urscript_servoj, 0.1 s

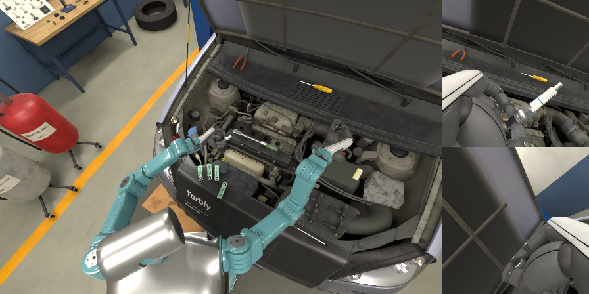R joints 52 49 27 113 6 -83 99, 461 -632 1368, 98 -18 0, -18 -98 0, 0, tips 16 44 123, 17 52 124, 7 45 62. L joints 82 -3 -60 76 58 -44 77, 535 -234 1168, -20 -86 -46, -96 26 -6, 2, tips 18 -34 106, 19 -57 108, 7 -45 63. Torso joints 302. Base. Camera 50 -234 2006, 48 3 -88, -5 -100 -7
servoj([0.9054, 0.8533, 0.4629, 1.9673, 0.1038, -1.4567, 1.7304]) # right
rq_move(255) # right
set_thumb([0.016, 0.044, 0.123]) # right
set_index([0.017, 0.052, 0.124]) # right
set_middle([0.007, 0.045, 0.062]) # right
servoj([1.4332, -0.0499, -1.0513, 1.3198, 1.0162, -0.7657, 1.3367]) # left
rq_move(250) # left
set_thumb([0.018, -0.034, 0.106]) # left
set_index([0.019, -0.057, 0.108]) # left
set_middle([0.007, -0.045, 0.063]) # left
set_torso([0.302])
set_base([0.000, 0.000, 0.0000])

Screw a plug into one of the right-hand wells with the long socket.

servoj([0.9056, 0.8554, 0.4667, 1.9708, 0.1081, -1.4608, 1.7282]) # right
set_thumb([0.023, 0.078, 0.103]) # right
set_index([0.025, 0.018, 0.101]) # right
servoj([1.4333, -0.0488, -1.0517, 1.3263, 1.0116, -0.7685, 1.3426]) # left
rq_move(255) # left
set_thumb([0.018, -0.039, 0.103]) # left
set_index([0.020, -0.052, 0.105]) # left
set_base([0.001, 0.002, 0.1106])
